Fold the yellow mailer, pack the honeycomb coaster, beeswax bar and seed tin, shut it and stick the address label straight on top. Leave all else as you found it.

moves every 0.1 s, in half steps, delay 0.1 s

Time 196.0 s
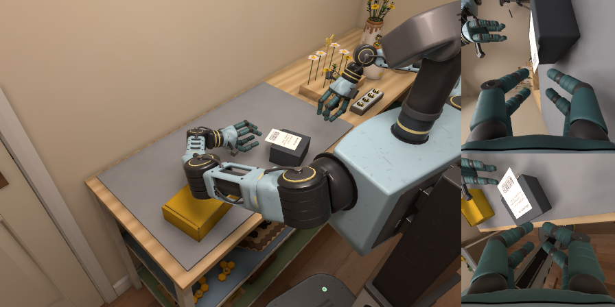C543 R582665478458588478578547542012t518486631i519514631m481514631r481486631e676618462 L522688477591520535481598493026t518521631i519479631m481479631r481521631e484646388

L549498516
L547498515t500495500i500505500r500494500
L531498510t500495500i500505500m500505500r500494500
Lt500495500i500505500m500505500r500494500
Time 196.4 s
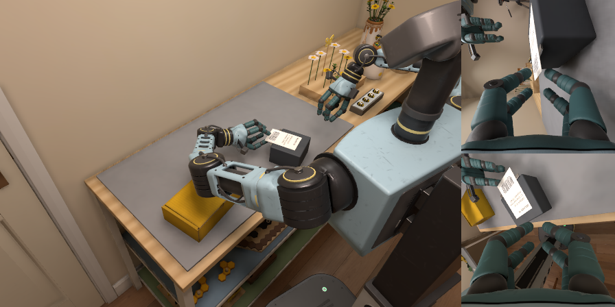C543 R582665478458588478578547542012t518486631i519514631m481514631r481486631e676618462 L530689480591521535481598493017t518516631i519483631m481483631r481516631e486646390

Lt500495500i500505500m500505500r500494500
Lt500495500i500505500m500505500r500494500
Lt500495500i500505500m500505500r500494500
Lt500495500i500505500m500505500r500495500
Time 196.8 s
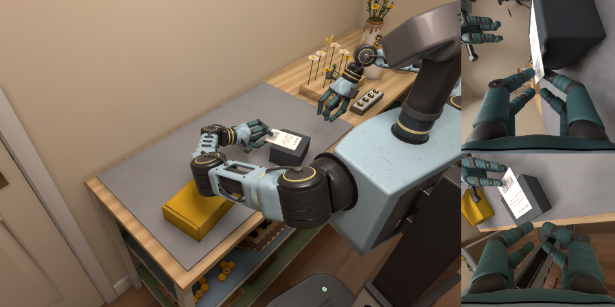C543 R582665478458588478578547542012t518486631i519514631m481514631r481486631e676618462 L532689481591521535481598493005t518510631i519489631m481489631r481509631e487647391

Lt500495500i500505500m500505500
Lt500495498i500508497m500508497r500491496
Lt500484490i500525485m500525485r500474484
Lt500474481i500538469m500537470r500462468
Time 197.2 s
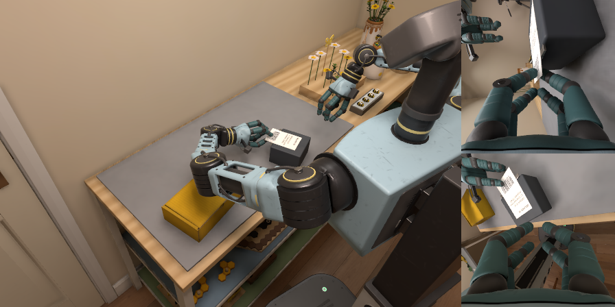C543 R582665478458588478578547542012t518486631i519514631m481514631r481486631e676618462 L532689481591521535481598493000t518506632i519492632m481493631r481506632e487647391

Lt500472479i500541463m500540464r500459462
L498498496i500540464
L490488501
L483476504
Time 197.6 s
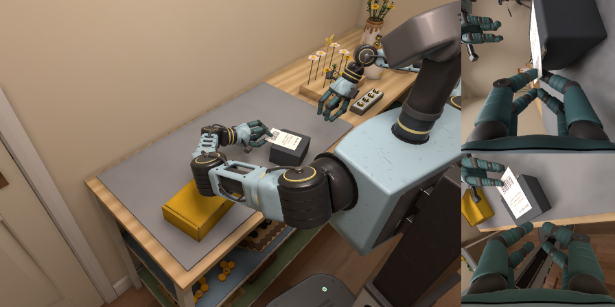C543 R582665478458588478578547542012t518486631i519514631m481514631r481486631e676618462 L533688481591521535481598493000t518504630i519494630m481495630r481504630e487647391

L479460508
L479450508
L480438509
L484430507
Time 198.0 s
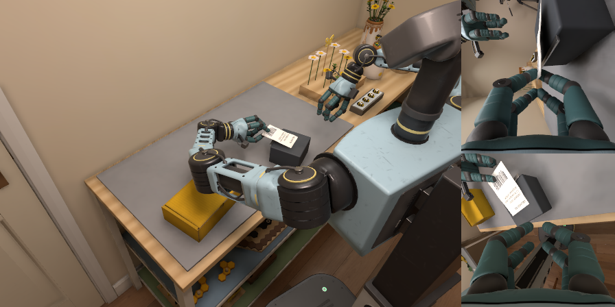C543 R582665478458588478578547542012t518486631i519514631m481514631r481486631e676618462 L529683482591521535481598492000t518504629i519494630m481495630r481504630e486644391

L489446503
hold
hold
hold
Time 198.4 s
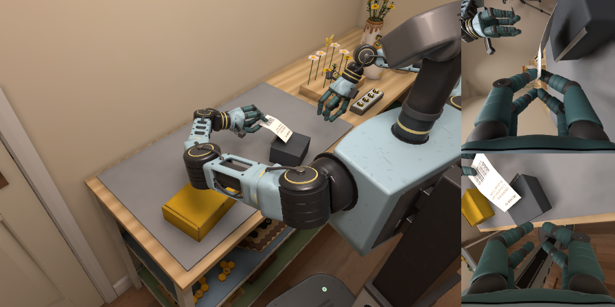C543 R582665478458588478578547542012t518486631i519514631m481514631r481486631e676618462 L527674484591521535480598493000t518504629i519494630m481495630r481504630e483639391

hold
B500500501
B500500509
B500500523
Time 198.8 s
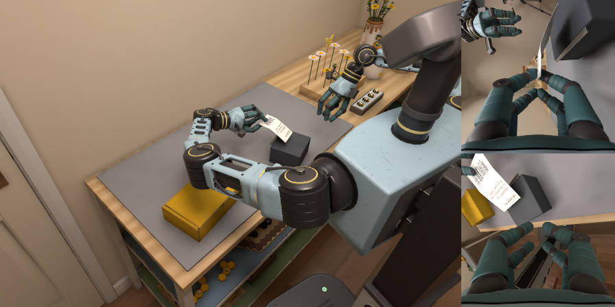C543 R582665478458588478578547542012t518486631i519514631m481514631r481486631e676618462 L527674484591521536481598493000t518504629i519494630m481495630r481504630e483639391

B501500538
B501500551
B501501562
B501501568
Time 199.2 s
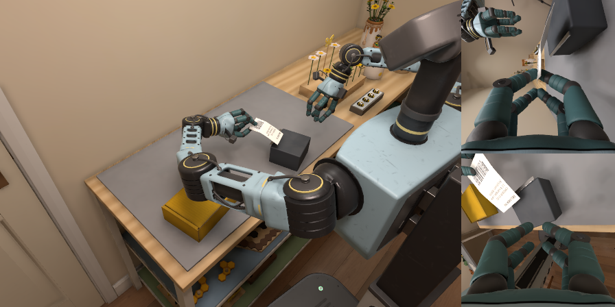C543 R569665476461588473573547550012t518486631i519514631m481514631r481486631e665618471 L514674476587521545481598490000t518504629i519494630m481495630r481504630e481639379

B501500570
Lt501474482i500540464 B501500567
B501501561
B501501550
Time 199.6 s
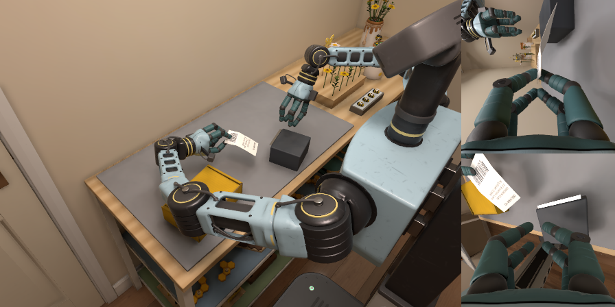C543 R546665469468588466561547564012t518486631i519514631m481514631r481486631e640618484 L492674458576521562484598487000t518504629i519494630m481495630r481504630e479639356

B501500537
B501500522
hold
hold
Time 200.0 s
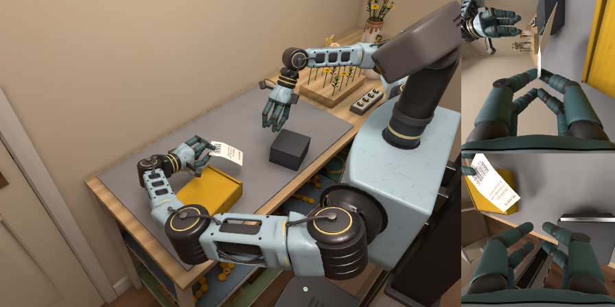C543 R533665463472588462553547571012t518486631i519514631m481514631r481486631e625618489 L481674445568521571486598485000t519504629i519494630m481495630r481504630e480639343

hold
hold
hold
R481500481 L496498469499482502500
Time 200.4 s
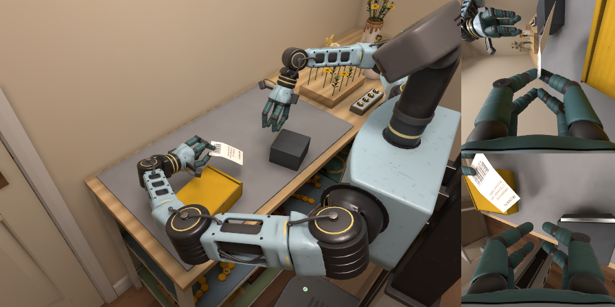C543 R533665463472588462553547570012t518486631i519514631m481514631r481486631e625618489 L481674445568521571486598485000t519504629i519494630m481495630r481504630e480639343

R465502466 L492498441498462503500
R450502452 L490496418499450506500
R446502450 L489494411499446506500
R447502453 L492494415497446508500
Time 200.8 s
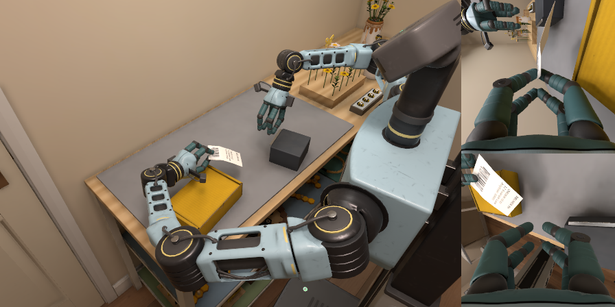C543 R528666459472588462553547570012t518486631i519514631m481514631r481486631e619619490 L479674438554523581487597481000t519504629i519494630m481495630r481504630e478638325

R448504456 L492494418496448507500
R448504456 L493494420497448505500
R449504454 L493494420499448506500
R449504454 L491496419499448506500
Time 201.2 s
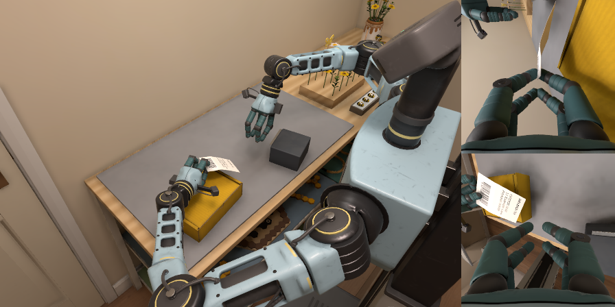C543 R518666451472588462553547571012t518486631i519514631m481514631r481486631e608619490 L476673424523526594490596475000t519504629i519494630m481495630r481504630e481635301

R449504454e435496488 L490498421499448506500
R449504454 L491498424497448505500t500474482i500540463
R448502456 L493498428497450505500
R448502456 L496496450497464505500
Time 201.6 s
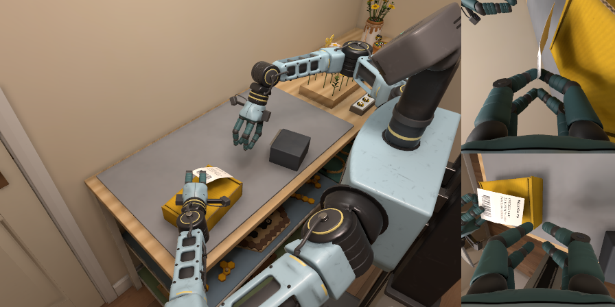C543 R508668443472588462553547571012t518486631i519514631m481514631r481486631e596619489 L474673410490528596495596471000t519504629i519494630m481495630r481504630e489634285

R448502456 L499496476
R448504456
R448504456
R449504454502500501500
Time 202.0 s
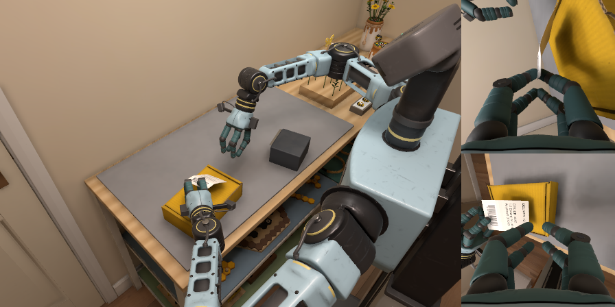C543 R499668435472588462553547571012t518486631i519514631m481514631r481486631e585619485 L472672403475529592498595469000t519504629i519494630m481495630r481504630e493633280

R454502457
R469500471
R487500487499500502500
hold
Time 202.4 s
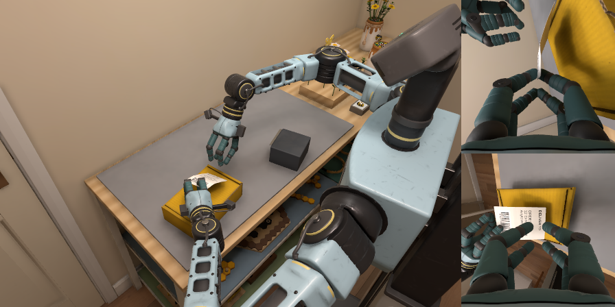C543 R490669427473589463553546571012t518485631i519514631m481514631r481486631e575619480 L472672403475529592498595470000t519504629i519494630m481495630r481504630e493633280

hold
R503498499
hold
hold
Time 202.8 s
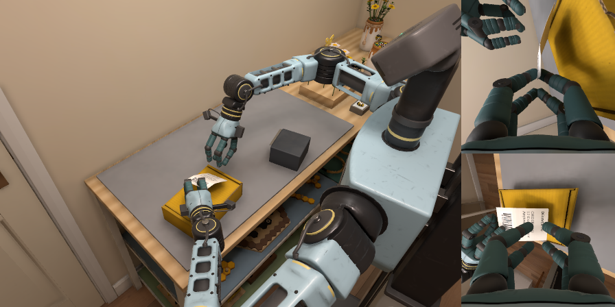C543 R489669427472588462553547571012t518485631i519514631m481514631r481486631e574620480 L472672403475529592498595470000t519504629i519494630m481495630r481504630e493633280

hold
L503500502
hold
hold
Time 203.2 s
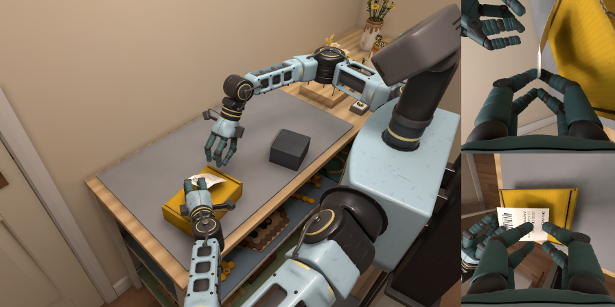C543 R489669427472588462553547571012t518485631i519514631m481514631r481486631e574620480 L472672403475529592498595470000t519504629i519494630m481495630r481504630e493633280

hold
R492522486 L501516503i500541462
R480544471 L500532504
R474560463500498500500 L500542504500498500500
R474562465 L500536500
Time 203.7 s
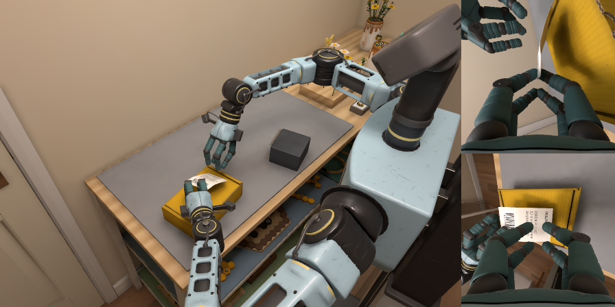C543 R488672425472588462553547571012t518485631i519514631m481514631r481486631e572621478 L472675404475529592498595470000t519504630i519494630m481495630r481504630e493635281

R484558473 L503524499
R493550484
R500542493
R501532498 Lt500480488i501534474m500532476r500467475
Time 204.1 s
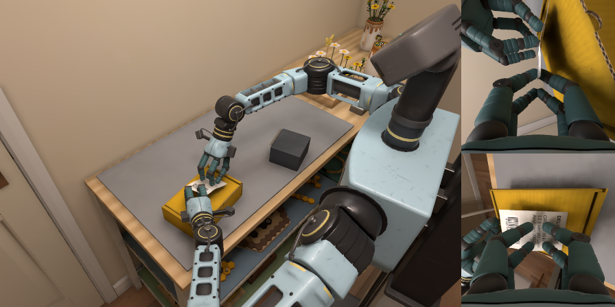C543 R484683420473588462552547571012t518485631i519514631m481514631r481486631e567626474 L472680404474529592498595470000t519504630i519494630m481495630r481504630e494638281

R502520501 Lt500493496i500513493m500512493r500487493
Lt500501500i500499500m500499500r500501500
Ri500501501m500504501 Lt500503500i500497500m500497500r500503500
Rm500505501 Lt500504500i500495500m500496500r500505500
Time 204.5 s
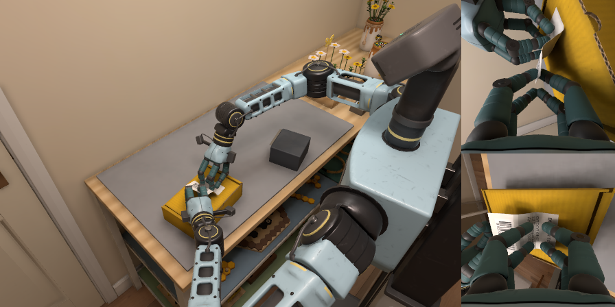C543 R484687419472588462552547571011t518486631i519513630m481511630r481486631e567628474 L472680404474529592498595470000t518505630i519493630m481493631r481505631e493638281

Rm500506501 Lt500511501i500489500m500492500r500510500
Ri500504501 Lt500513501i500491500r500510500
Ri500504502m500506502 Lt500512501i500494500m500494500
Ri500505502 Lt500508500
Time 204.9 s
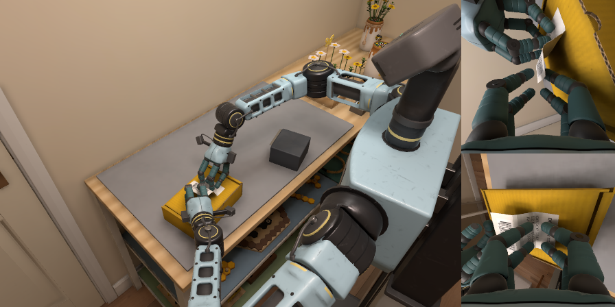C543 R484687419472588462552547571010t518486631i519512630m481512630r481486631e567628474 L472680404474529592498595470014t518515631i519485631m481486631r481513631e493638281

Rm500506502
Ri500505502m500506502 L501498498
Ri500506502m500507502 L493498489t500499500
L486500477t501498500
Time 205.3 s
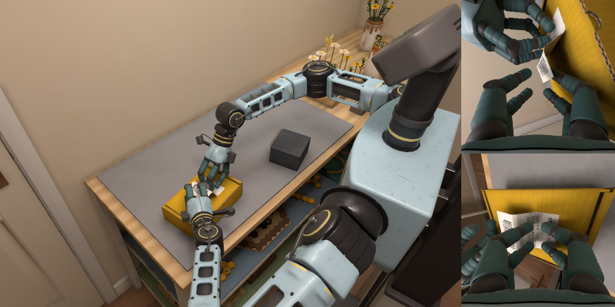C543 R483687419472588462552547571011t518486631i519513630m481513630r481486631e567628474 L472680404474529592498595470024t518523631i519483631m481483631r481517631e493638281

Rm500507502 L480500468t501497500
Ri500507503m500507503 L477498465t500497500
Rm500508503 L473494460502500501500t500496500
L468490457
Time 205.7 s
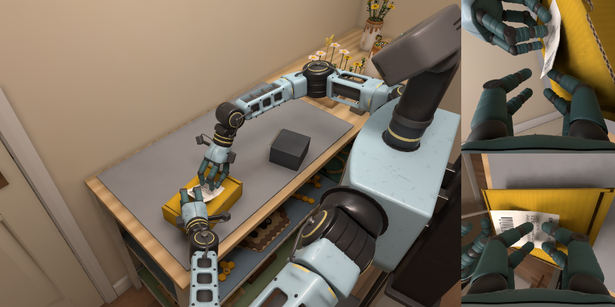C543 R483687419472588462552547571011t518486631i519513631m481513630r481486631e567628474 L469680399474529592498595470021t519520631i519483631m481483631r481517631e496636278

Ri500507502 L468490457
L466488456
R499504494i500508502 L465482450t500511500i500489500m500489500r500511500e563544471
R490504482 L461466445e560534471
